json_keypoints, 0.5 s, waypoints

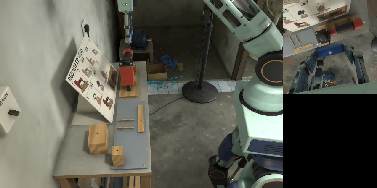R 558 -325 321, 0 0 -100, 16 -99 0, 75. Base. Camera 293 633 783, 17 -75 -64, -98 -19 -4
{"arm": {"points": [558.8, -324.9, 441.2, 551.0, -278.0, 321.3, 565.9, -371.5, 321.1]}, "base": [0.0, 0.0, 0.000]}

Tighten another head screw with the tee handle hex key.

{"arm": {"points": [560.2, -325.1, 437.1, 596.0, -304.0, 316.8, 523.5, -348.4, 317.5]}, "base": [0.0, -0.1, 0.000]}
